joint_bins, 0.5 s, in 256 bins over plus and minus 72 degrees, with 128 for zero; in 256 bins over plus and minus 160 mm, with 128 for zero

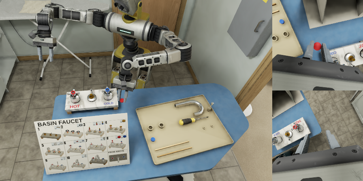R joints 110 68 -88 102 -88 82 21, 498 -318 298, 47 12 -88, 25 -97 0, 50. L joints 112 38 -109 101 -95 73 68, 523 159 201, 39 3 -92, 7 -100 -1, 23. Torso joints 433. Base. Camera 1108 427 1040, -61 -20 -76, -36 93 5

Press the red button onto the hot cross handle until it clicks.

128 128 128 128 128 128 128 117 128 100 135 113 137 126 119 35 127 128 128 128
